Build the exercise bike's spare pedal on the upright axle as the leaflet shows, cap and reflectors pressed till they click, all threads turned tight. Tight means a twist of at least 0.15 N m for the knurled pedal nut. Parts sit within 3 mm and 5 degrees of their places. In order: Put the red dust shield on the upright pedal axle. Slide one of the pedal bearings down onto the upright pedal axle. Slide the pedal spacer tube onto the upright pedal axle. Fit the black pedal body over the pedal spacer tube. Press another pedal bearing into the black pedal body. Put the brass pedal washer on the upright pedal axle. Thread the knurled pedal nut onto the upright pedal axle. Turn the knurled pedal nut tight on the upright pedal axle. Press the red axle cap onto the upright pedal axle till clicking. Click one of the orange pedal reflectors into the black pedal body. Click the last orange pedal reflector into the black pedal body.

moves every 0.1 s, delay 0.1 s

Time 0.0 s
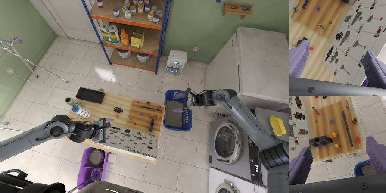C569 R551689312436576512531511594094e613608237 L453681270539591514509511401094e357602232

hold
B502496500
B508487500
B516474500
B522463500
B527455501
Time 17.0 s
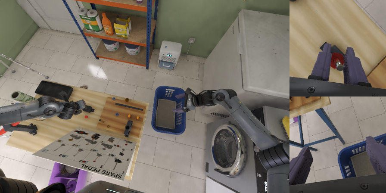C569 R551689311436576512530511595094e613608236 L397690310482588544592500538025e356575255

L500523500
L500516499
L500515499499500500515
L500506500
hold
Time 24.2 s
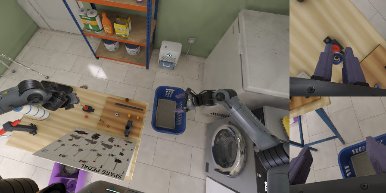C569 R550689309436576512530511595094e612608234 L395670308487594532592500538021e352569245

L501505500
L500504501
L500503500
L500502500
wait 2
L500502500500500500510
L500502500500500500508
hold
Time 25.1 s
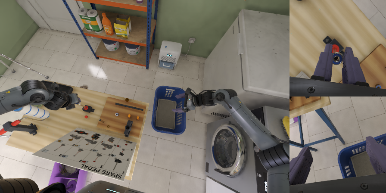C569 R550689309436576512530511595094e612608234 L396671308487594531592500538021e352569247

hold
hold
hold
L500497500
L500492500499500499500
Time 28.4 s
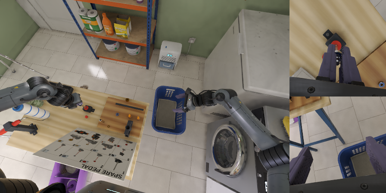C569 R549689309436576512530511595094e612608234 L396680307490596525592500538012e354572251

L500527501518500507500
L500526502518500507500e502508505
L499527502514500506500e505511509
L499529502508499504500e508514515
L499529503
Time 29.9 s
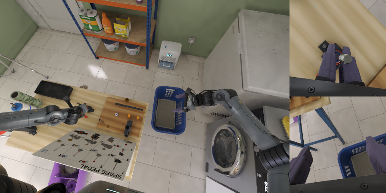C569 R550688309436576512530511595094e612608234 L396691307479584550592500539013e356577254

L501444501
L504446499
L511456492499501500500
L518467486497503500509
L526485480493507499500
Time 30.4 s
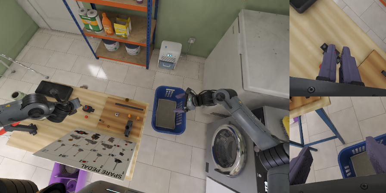C569 R550689309436576512530511595094e612608234 L399665305480585550593500537012e350569241

L533502474489510498515
L537515471488511497500
L539523470489510497522
L537529470489510497500e518512535
L533533473489510497500
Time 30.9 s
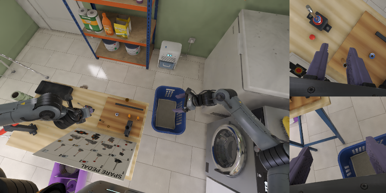C569 R550689309436576512530511595094e612608234 L421672288494594533599501517034e357574257

L523534482493506498500
L513534489
L505526495500501500500
L501517498
L500508500
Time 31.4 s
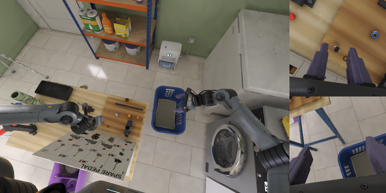C569 R550689309436576512530511595094e612608234 L427687282496596527599500511034e362581265

hold
L500500500
hold
L500501500
L500506500
L500511500
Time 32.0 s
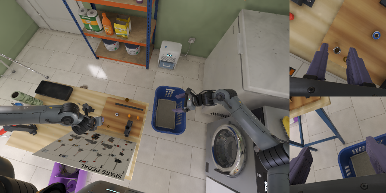C569 R550689309436576512530511595094e612608234 L428688282497596527599500511034e363581265

L499515500
L500516500
L500513499
L500509500
hold
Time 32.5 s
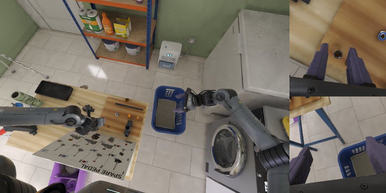C569 R550689309436576512530511595094e612608234 L427696282497596527599500511034e364585266

hold
hold
L500500500500500500475
hold
hold
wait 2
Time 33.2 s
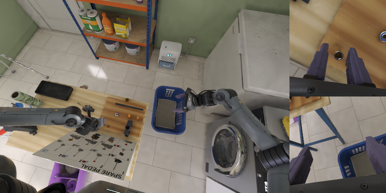C569 R550689309436576512530511595094e612608234 L427697282497596527599500511027e364585266

hold
hold
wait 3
L500488500
L500475501
L497463502
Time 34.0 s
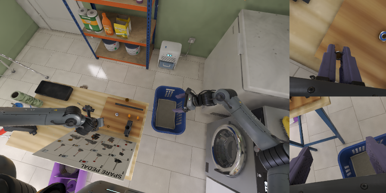C569 R550689309436576512530511595094e612608234 L427693282497596527599500511013e363582265

L494455505500499500500
L485455511500496500500
L477460517500493501500
L469468522500492501500
L465475526500491500500
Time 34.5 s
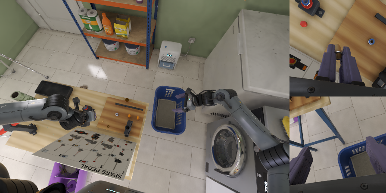C569 R550689309436576512530511595094e612608234 L420670288495596527598500518013e355572254

L463478528500490500500
L464479528500490500500
L467481525500491500500
L473486520500493500500
L483496513500495501500
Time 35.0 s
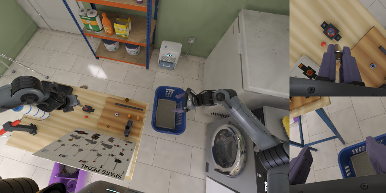C569 R550689309436576512530511595094e612608234 L400658302491596526594500535013e351567243

L492505506
L498506502
L499502501
L499500500
hold
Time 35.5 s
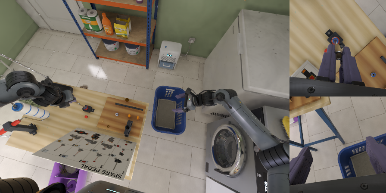C569 R550689309436576512530511595094e612608234 L397659305489596525593500538013e351567244

hold
L500502500
L500505500
L501505500
L501504500
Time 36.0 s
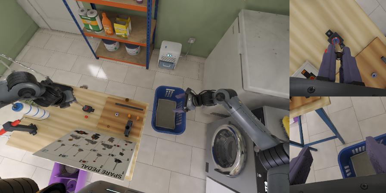C569 R550689309436576512530511595094e612608234 L397661305489596525592500538013e351568244

L500502500
hold
hold
L500508500
L500517500
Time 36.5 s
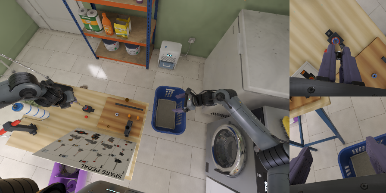C569 R550689309436576512530511595094e612608234 L397663305489596525592500538013e351568245

L500524500
L500529500
L500530500
L500529500
L500524500
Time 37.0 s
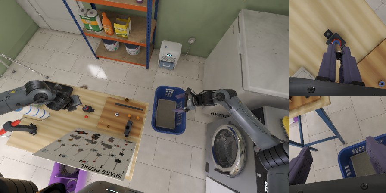C569 R550689309436576512530511595094e612608234 L397678305489596525592501538013e353571250

L500520500e504503510
L500513500
L500507500500500500513
L500504500
hold
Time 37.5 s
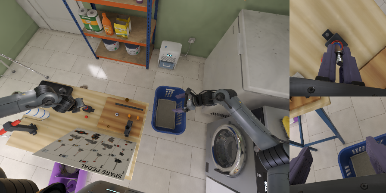C569 R551688311436576512530511595094e613607236 L398685307489596525592501538013e356572255

hold
hold
hold
hold
hold
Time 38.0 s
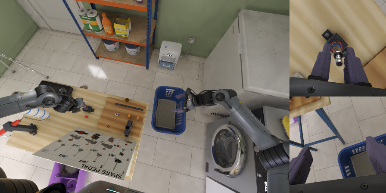C569 R551688311436576512530511595094e613607236 L398685307489596525592501538026e356572255

hold
hold
L500489500
L500476500
L500464500
L504458499500500500503
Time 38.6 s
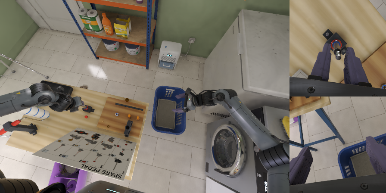C569 R551688311436576512530511595094e613607236 L398675307489596525593500538026e354570251

L517466493499504500500
L531480486498508500507
L541496482498510500500
L544507481498510500504
L545512480498510500500e517508537
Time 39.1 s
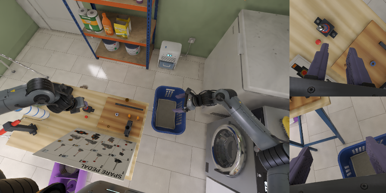C569 R551688311436576512530511595094e613607236 L415667299493597524597501525037e357571258

L546512480498511499503e522509538
L545511481498511499500e527510539
L544512480498511500504
L545512479498511500500
L545512479498511499504
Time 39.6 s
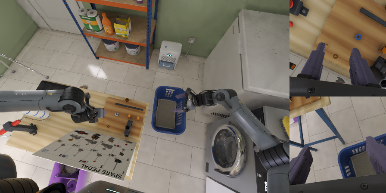C569 R550689309436576512530511595094e612608234 L439674286498598522600501504044e372578278

L545511480498511500500
L544511480498511500503
L545511480498511499500e555510530
L543511481498510500503e558505529
L537510484499509500500e550510518
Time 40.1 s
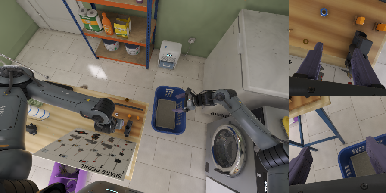C569 R550689309436576512530511595094e612608234 L464680275503598518598501483054e402586296

L530510486499508500500e536512510
L517511491e521511503
L507511497e508508500
L501507499
hold
